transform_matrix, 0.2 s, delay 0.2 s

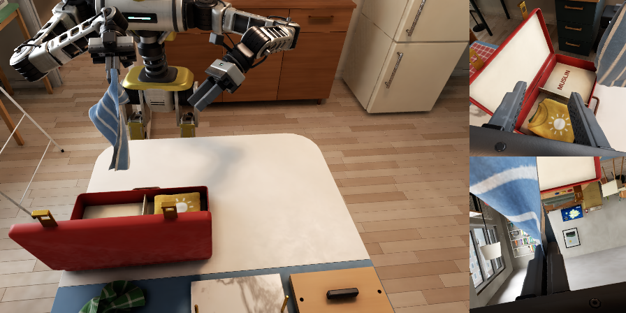R 497 19 439, 93 18 -31, -19 98 0, 2. L 551 232 408, 51 -68 -53, -86 -40 -32, 50. Base. Camera 1200 312 841, -73 2 -68, 0 100 3
right matrix: -0.308 -0.190 0.932 0.497 -0.055 0.982 0.182 0.019 -0.950 0.005 -0.312 0.439; gripper: 0.002
left matrix: -0.008 -0.858 0.514 0.551 -0.617 -0.400 -0.678 0.232 0.787 -0.322 -0.526 0.408; gripper: 0.050
base: 0.000 0.000 0.000

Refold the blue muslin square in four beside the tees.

right matrix: -0.307 -0.190 0.933 0.497 -0.055 0.982 0.181 0.019 -0.950 0.004 -0.312 0.439; gripper: 0.000
left matrix: 0.084 -0.736 0.671 0.517 -0.501 -0.613 -0.610 0.240 0.861 -0.285 -0.421 0.355
